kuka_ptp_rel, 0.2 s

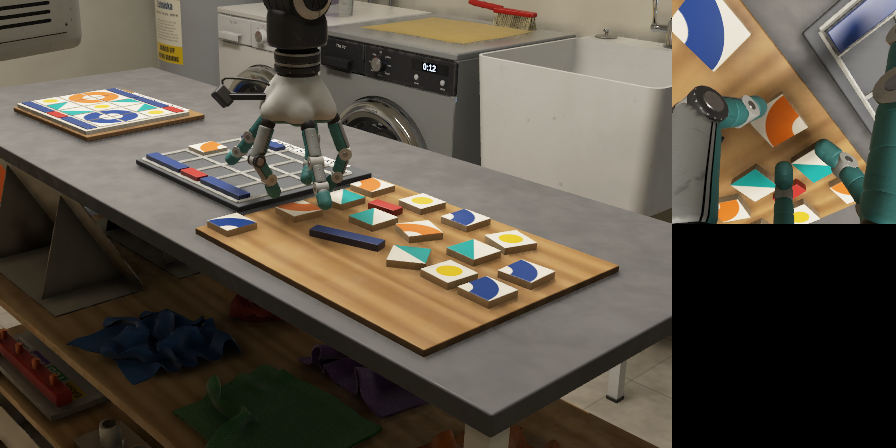R joints 16 48 113 1 19 4, 501 -127 53, 0 0 -100, 94 -35 0, 58, tips 0 -37 147, 111 -36 131, 22 30 147, -22 30 147, -110 -35 132. Torso joints 868. Base. Camera -452 -782 436, 79 49 -36, 53 -85 1

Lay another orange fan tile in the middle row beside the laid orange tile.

PTP_REL {A1 0.58, A2 0.11, A3 0.08, A4 0.04, A5 -0.19, A6 -0.62}
GRIP(58.3)
